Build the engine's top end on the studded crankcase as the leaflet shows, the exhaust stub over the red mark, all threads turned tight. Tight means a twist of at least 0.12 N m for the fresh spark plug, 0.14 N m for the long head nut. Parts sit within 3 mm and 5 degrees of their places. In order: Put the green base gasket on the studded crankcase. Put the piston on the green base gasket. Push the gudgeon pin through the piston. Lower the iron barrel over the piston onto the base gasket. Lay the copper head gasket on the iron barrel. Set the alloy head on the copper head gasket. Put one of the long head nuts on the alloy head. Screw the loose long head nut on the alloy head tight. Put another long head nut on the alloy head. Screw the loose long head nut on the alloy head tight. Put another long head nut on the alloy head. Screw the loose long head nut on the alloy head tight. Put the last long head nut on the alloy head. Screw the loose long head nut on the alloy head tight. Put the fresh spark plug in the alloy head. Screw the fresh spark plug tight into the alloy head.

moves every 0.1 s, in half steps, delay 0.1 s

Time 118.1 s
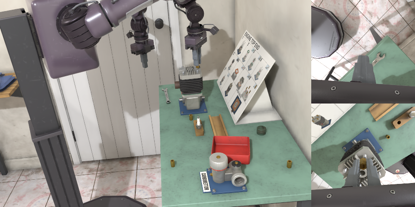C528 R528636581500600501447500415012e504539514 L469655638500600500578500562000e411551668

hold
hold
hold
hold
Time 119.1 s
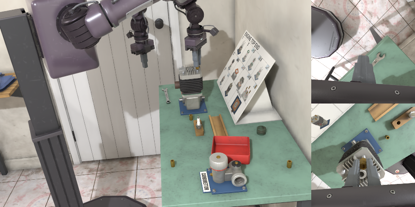C528 R528636580500600500447500415012e504539513 L469655639500600500578500562000e411551668

hold
hold
R498502496
R498504496
R498506496
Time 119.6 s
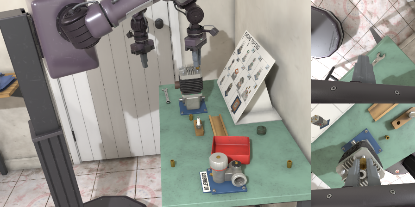C528 R528637580500600500447500415012e504540513 L469655639500600500578500562000e411551668

R498506496
R500506497
R500504497
R497502498
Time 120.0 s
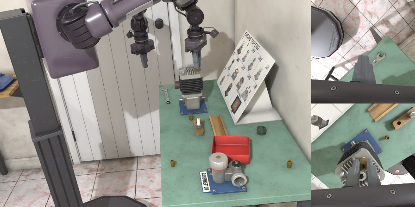C528 R528638580500600500447500415012e505540513 L469655639500600500578500562000e411551668

hold
hold
R500498497500504500500
R500502497500524500500
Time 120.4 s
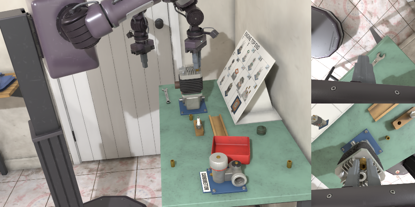C528 R528639580500600500446500416012e505541514 L469655639500600500578500562000e411551668

R497504498500550500500
R498506496500578500500
R498504496500598500500
R498502496500608500500
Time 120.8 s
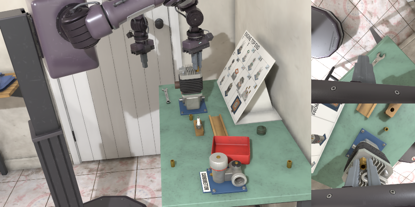C528 R528640580500600500410500457012e506545512 L469655639500600500578500562000e411551668

R498500499500610500500e502516504
R500500497500608500500e499504509
R500500497500608500500e498500506
R500500497500608500500e499502509
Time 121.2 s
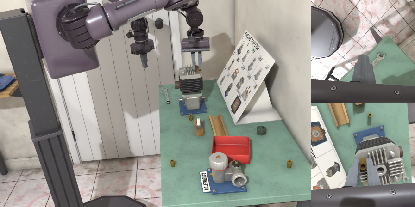C528 R528640580500600500407500537012e507547512 L468655639500600500578500562000e410551668

R500500497500610500500e500506507
R500500497500610500500e499502509
R500500497500610500500
R500500497500608500500e500506507
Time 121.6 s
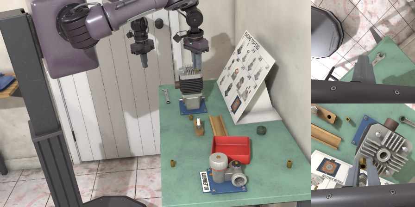C528 R528640580500600500465500594012e507548512 L469655639500600500578500562000e411551668

R501500496500608500500e498500506
R501500496500608500500e498498506
R501500496500610500500e499502504
R501500496500610500500e500506507
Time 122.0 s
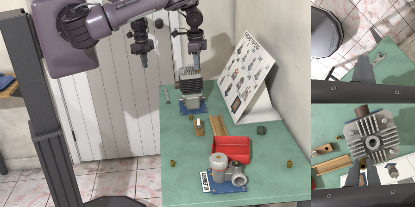C528 R528640580500600500546500589012e507547512 L469655639500600500578500562000e411551668

R501500496500610500500e499502509
R501500496500610500500e499502509
R499500494500608500500e499502504
R499500494500608500500e499502504
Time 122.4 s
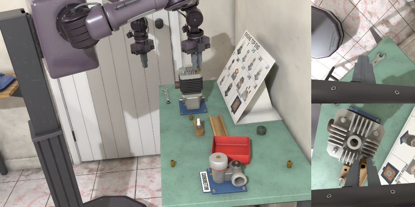C528 R528640580500600501597500526012e507547512 L469655639500600500578500562000e411551668

R499500494499610502500e499504509
R499500494499610502500e499504509
R499500494500608500500e499504504
R499500494500596500500e498500506
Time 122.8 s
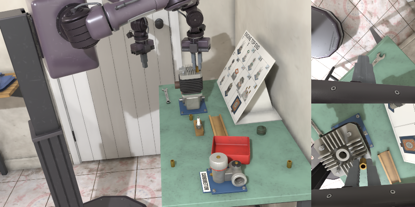C528 R528640580500600500584500446012e507548512 L469655639500600500578500562000e411551668

R499500494500582500500
R498500493500562500500
R496500495500542500500
R496500495499520502500
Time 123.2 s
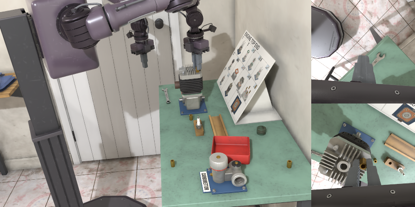C528 R528640580500600500549500413012e507549511 L469655639500600500578500562000e411551668

R496500495499506502500
hold
hold
R496500495500496500511
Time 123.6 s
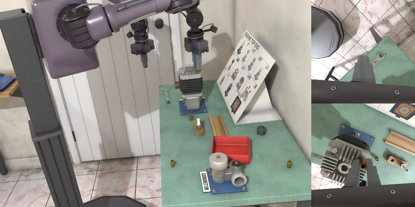C528 R528640580500600500547500412012e507550512 L469655639500600500578500562000e410551668

R496500495500494500500e497494508
R496500495500490500500
R496500495500484500500
R496500495500464500500
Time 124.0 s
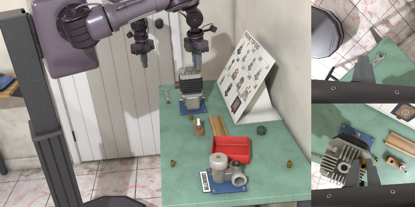C528 R528640580500600500553500415023e507548512 L469655639500600500578500562000e410551668

R500498497500442500500
R500498497500416500500
R498498499500394500500e490474517
R498498499500384500500
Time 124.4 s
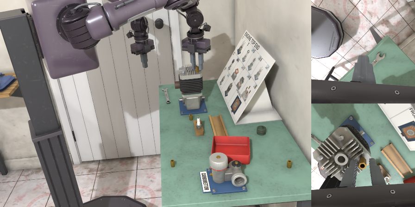C528 R528640580500600500592500461023e506544513 L469655639500600500578500562000e410551668

R498498496500382500500
R498498496501384498500e487474518
R500498497501384498500
R500498497500384500500e491486513
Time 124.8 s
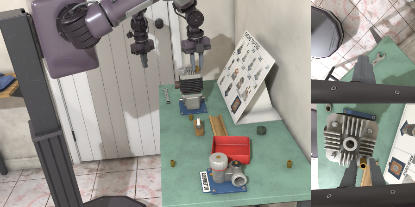C528 R528640580500600500588500547023e503538515 L469655639500600500578500562000e410551668

R497498498500382500500e497498508
R498500496500382500500e499502504
R500500497500384500500e499504504
R500498497500384500500e498502506
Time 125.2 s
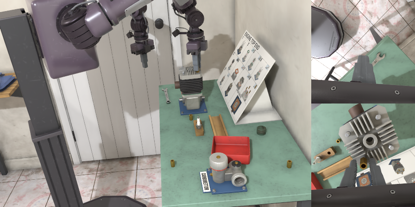C528 R528640580500600500519500598023e503537516 L469655639500600500578500562000e411551668

R497498498500384500500e499502504
R497498498500384500500e500504503
R500500497502382501500e502508501
R500500497502382501500e499502504
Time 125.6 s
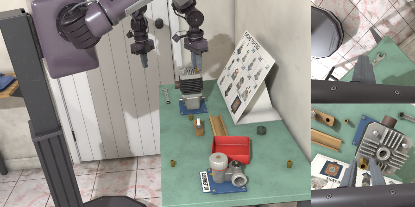C528 R528640580500600500435500576023e503537516 L469655639500600500578500562000e410551668

R498498496501384498500e499500504
R498498496501384498500e499502504
R500498497500384500500e500506507
R500498497500382500500e501506506
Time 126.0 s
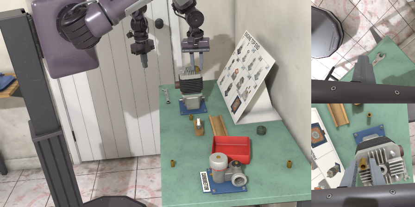C528 R528640580500600500400500498023e502537516 L469655639500600500578500562000e411551668

R498498496500384500500e501506506
R498500496500396500500e501508506
R498500499500410500500e503512502
R500498497500434500500
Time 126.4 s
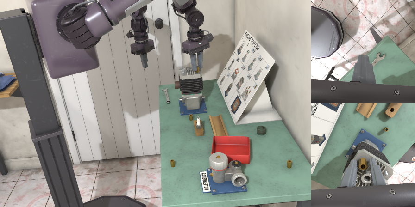C528 R528640580500600500431500428023e503537516 L469655639500600500578500562000e411551668

R498498496500456500500
R498498496500478500500
hold
hold
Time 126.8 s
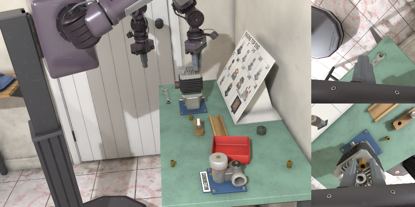C528 R528640580500600500447500415023e502536516 L469655639500600500578500562000e411551668

R500500497502502501477
R497500498500504500500
R497498498500508500500
R497498498500516500500
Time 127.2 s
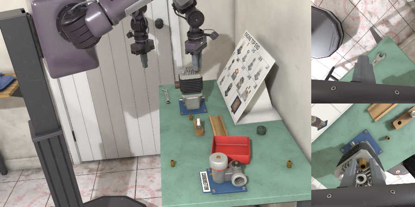C528 R528640580500600500444500417023e503537516 L469655639500600500578500562000e411551668

R500498497501536498500
R500500497500558500500
R498500496500584500500
R498500496500606500500
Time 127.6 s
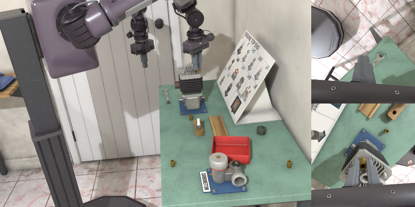C528 R528640580500600500415500448012e504540515 L469655639500600500578500562000e411551668

R498500496500614500500
R498500496500616500500
R498500496500618500500
R498500496500618500500e503516500
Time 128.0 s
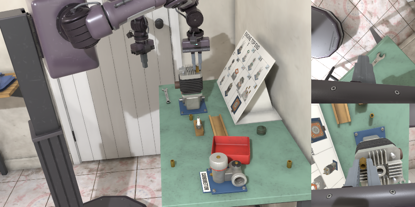C528 R528640580500600500406500533012e507547512 L469655639500600500578500562000e411551668

R498500496500616500500
R498500496500616500500e499504504
R498500496500618500500e497494508
R498500496500616500500
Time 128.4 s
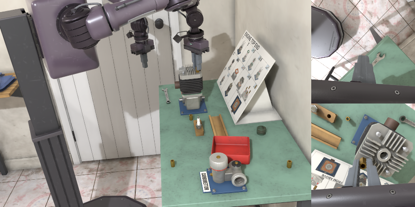C528 R528640580500600500466500594012e507547512 L469655639500600500578500562000e410551668

R498500496500616500500e499504504
R498500496500616500500e496492509
R498500496500616500500
R498500496500618500500e500506507
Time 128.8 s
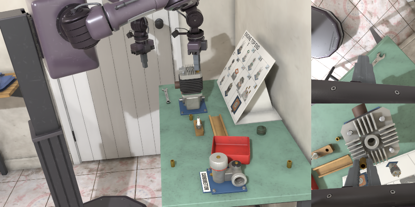C528 R528640580500600500551500586012e507548512 L469655639500600500578500562000e410551668

R498500496500618500500e497498510
R498500496500616500500e499502509
R498500496500616500500e500506507
R498500496502618501500e500504507
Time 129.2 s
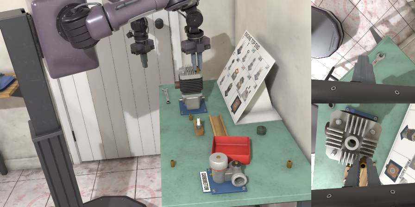C528 R528640580500600500599500514012e507548512 L469655639500600500578500562000e411551668

R498500496502618501500e499502504
R498500496500614500500e499504509
R500498497499604502500e498502506
R500498497502590501500
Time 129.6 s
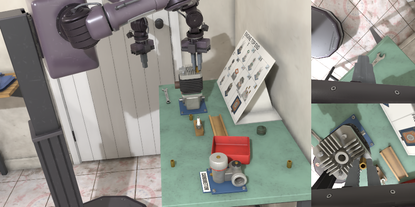C528 R528640580500600500576500435012e507548512 L469655639500600500578500562000e411551668

R500498497500566500500
R500498497500544500500
R500498497500524500500
hold
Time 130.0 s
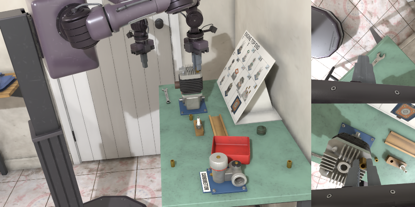C528 R528641580500600500547500412012e507550512 L469655639500600500578500562000e411551668

hold
R498498496500496500511
R498498496500494500500
R498498496500492500500
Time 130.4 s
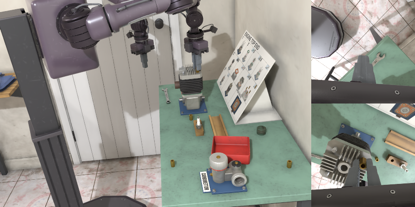C528 R528641580500600500549500413015e507550512 L469655639500600500578500562000e411551668

R498498496500484500500
R498500496500466500500
R500500497500442500500e495486511
R500498497500416500500
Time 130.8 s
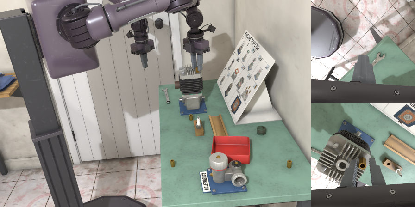C528 R528641580500600500570500428023e507548512 L469655639500600500578500562000e410551668

R497498498501394498500
R497500498502384501500e489470512
R500498497500384500500
R500496497501384498500
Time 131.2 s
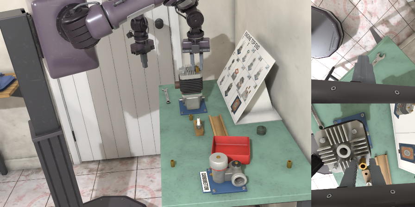C528 R528641580500600500599500515023e505542514 L469655639500600500578500562000e410551668

R497498498500384500500
R498498496500384500500
R498500496500382500500e493490510
R500498497501382498500e498500506
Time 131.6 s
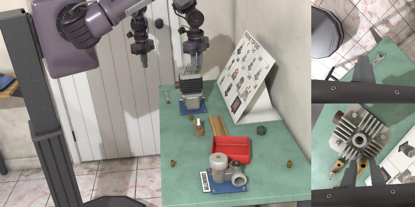C528 R528640580500600500559500580023e503537516 L469655639500600500578500562000e411551668

R500500497500384500500e501508506
R498498496500384500500e501506506
R497498498502384501500e500504503
R500498497502384501500e498500506
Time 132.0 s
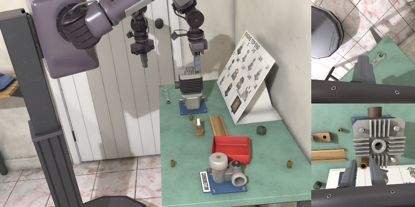C528 R528640580500600500475500597023e503537516 L469655639500600500578500562000e411551668

R498500496501382498500e499502504
R497498498501382498500e500504507
R500498497500384500500e500504507
R500498497500384500500e500506507
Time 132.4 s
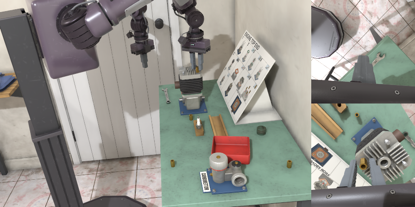C528 R528640580500600500409500541023e503537516 L469655639500600500578500562000e411551668

R498500496500384500500e498502506
R498500496500382500500e498502506
R498498499501384498500e503510502
R500498497500396500500e506514499
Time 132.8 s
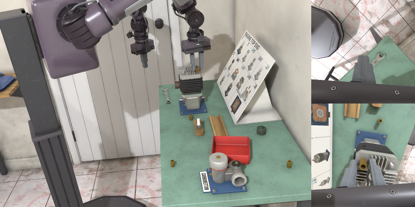C528 R528641580500600500410500456023e503537516 L469655639500600500578500562000e410551668

R498498496500412500500
R498500496500434500500
R497498498500456500500
R500498497500478500500
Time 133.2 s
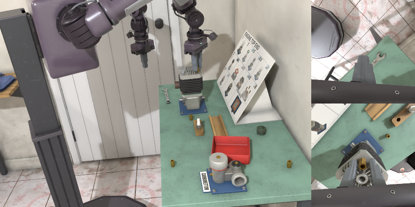C528 R528641580500600500445500417023e502536516 L469655639500600500578500562000e411551668

R500498497
hold
hold
R498498496502502501477
R498498496500504500500
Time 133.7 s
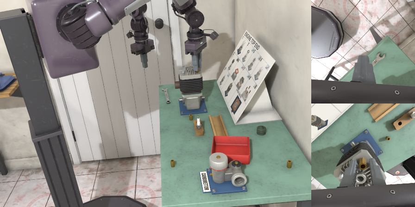C528 R528640580500600500447500415023e502536516 L469655639500600500578500562000e411551668

R500500497500508500500
R498500499500516500500
R497498498500536500500
R498498496500558500500
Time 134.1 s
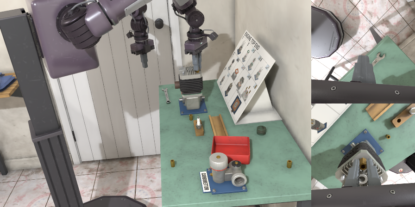C528 R528641580500600500434500425012e503537516 L469655639500600500578500562000e411551668

R497498498500584500500
R497498498500606500500
R498498499500614500500
R500498497501616498500
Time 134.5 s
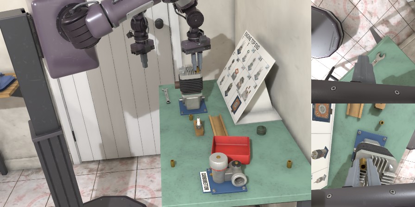C528 R528641580500600499401499489012e505543514 L469655639500600500578500562000e411551668

R500498497501616498500
R500498497500618500500
R500498497500618500500e502514501
R500498497501616498500e498498506
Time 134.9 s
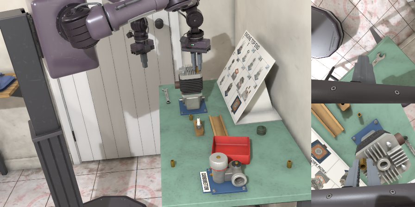C528 R528641580499600500429500570012e507548512 L469655639500600500578500562000e410551668

R500498497501616498500e499502504
R500498497500618500500e499502504
R500498497500618500500e499502509
R501498496500616500500e499502504
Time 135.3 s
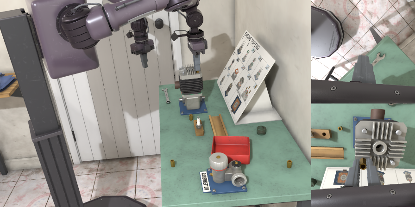C528 R528641580500600500510500599012e507548512 L469655639500600500578500562000e410551668

R501498496500616500500e499502504
R501498496500616500500e499500509
R501498496500618500500e499502509
R501498496500618500500e499502509
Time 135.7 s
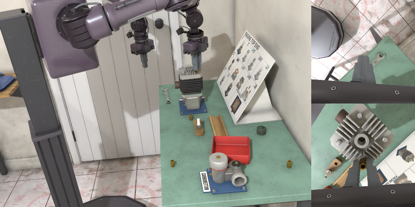C528 R528641580500600501584500555012e507548512 L469655639500600500578500562000e411551668

R499498494499616502500e499504509
R499498494499616502500e497500510
R499498494500618500500e499502509
R499498494500616500500e500506507
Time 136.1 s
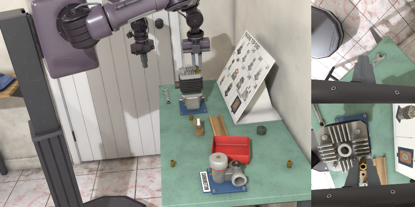C528 R528641580500600500595500469012e507548512 L469655639500600500578500562000e411551668

R499498494500604500500e499502509
R499498494500588500500e499502509
R499498494500566500500
R498498496500544500500
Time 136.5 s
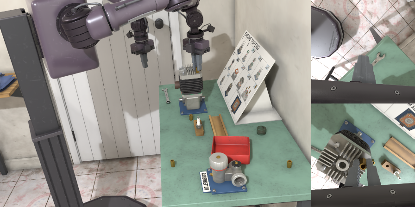C528 R528641580500600500556500417012e507549512 L469655639500600500578500562000e411551668

R498498496500522500500
hold
hold
R498498496500498500511
R498498496500496500500
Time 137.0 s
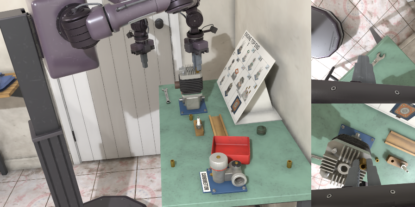C528 R528641580500600500547500412012e507549512 L469655639500600500578500562000e411551668

R498498496500492500500
R498498496500484500500
R498498496500464500500e496490509
R498498496500442500500
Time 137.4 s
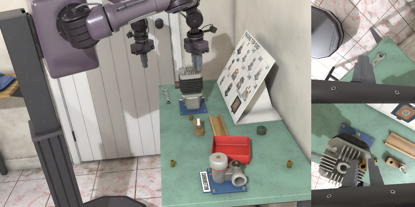C528 R528641580500600500556500417023e507548512 L469655639500600500578500562000e411551668

R497498498500416500500
R497500498500394500500e491478516
R500498497500384500500
R498498496500384500500e487470518
